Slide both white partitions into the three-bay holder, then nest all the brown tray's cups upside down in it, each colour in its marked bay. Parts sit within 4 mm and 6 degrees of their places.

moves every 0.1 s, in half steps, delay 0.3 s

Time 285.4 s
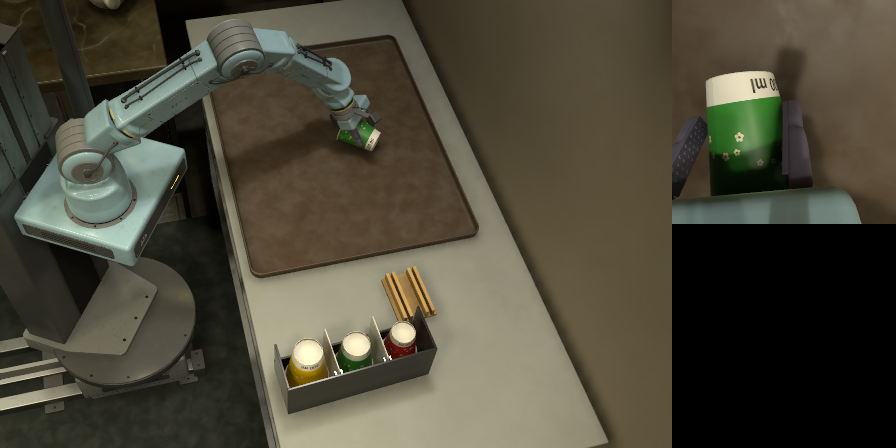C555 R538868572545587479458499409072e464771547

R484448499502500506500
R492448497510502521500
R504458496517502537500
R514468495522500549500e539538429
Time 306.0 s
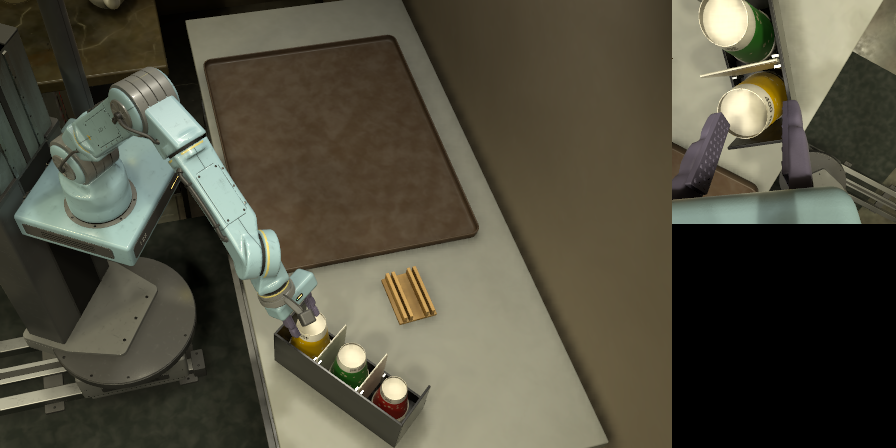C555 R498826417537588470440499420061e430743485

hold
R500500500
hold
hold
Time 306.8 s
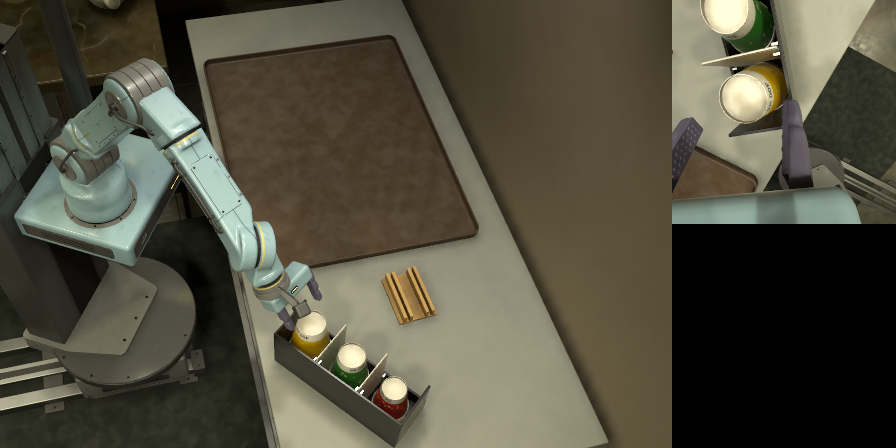C555 R497825418537588471440499420072e429742486

hold
hold
hold
hold
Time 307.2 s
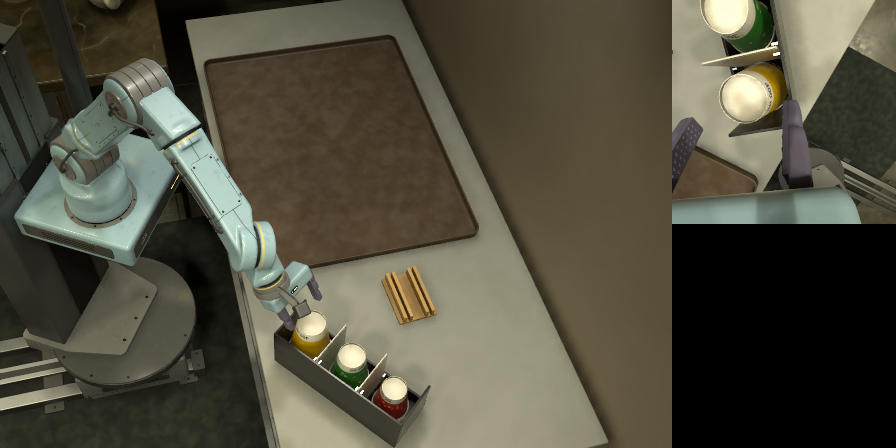C555 R497825418537588471440499420072e429742486

done
